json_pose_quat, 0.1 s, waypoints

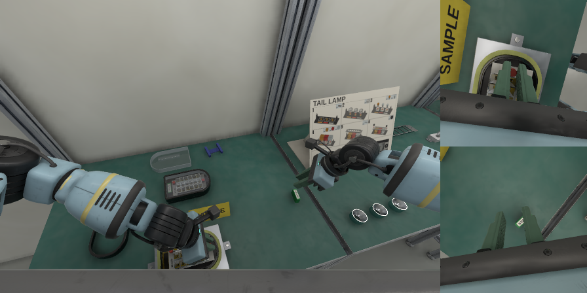R 467 -265 117, 20 38 -90, 88 -47 0, 27. L 287 31 61, 9 -39 -92, -97 -25 1, 11. Base. Head 0 46. Camera 112 0 650, 70 0 -72, 0 -100 0
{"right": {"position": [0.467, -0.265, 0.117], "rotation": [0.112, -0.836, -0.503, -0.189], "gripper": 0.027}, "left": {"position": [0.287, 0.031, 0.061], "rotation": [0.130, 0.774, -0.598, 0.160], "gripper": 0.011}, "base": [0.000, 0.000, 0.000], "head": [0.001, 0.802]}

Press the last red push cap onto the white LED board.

{"right": {"position": [0.467, -0.266, 0.118], "rotation": [0.112, -0.834, -0.507, -0.189]}, "left": {"position": [0.287, 0.031, 0.048], "rotation": [0.129, 0.777, -0.595, 0.161], "gripper": 0.001}, "base": [0.000, 0.000, -0.001], "head": [0.010, 0.801]}
